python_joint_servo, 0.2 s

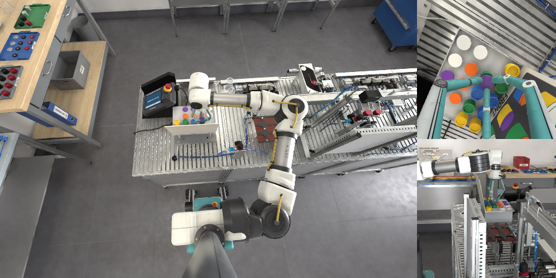R joints 105 25 -93 107 99 -89 -98, 558 -4 134, 0 0 -100, -100 1 0, 21, tips 0 -16 198, 15 10 199, -14 9 199. Torso joints 291. Camera 107 -9 978, 36 -3 -93, -8 -100 0
arm.servo_j([1.837, 0.442, -1.628, 1.863, 1.730, -1.546, -1.718])
arm.gripper.move(0.021)
arm.move_thumb(0.000, -0.016, 0.198)
arm.move_index(0.015, 0.010, 0.199)
arm.move_middle(-0.014, 0.009, 0.199)
torso.move(0.291)

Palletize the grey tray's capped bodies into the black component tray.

arm.servo_j([1.825, 0.442, -1.635, 1.865, 1.716, -1.537, -1.717])
arm.gripper.move(0.007)
arm.move_thumb(0.000, 0.007, 0.190)
arm.move_index(-0.014, -0.008, 0.185)
arm.move_middle(0.016, -0.009, 0.185)
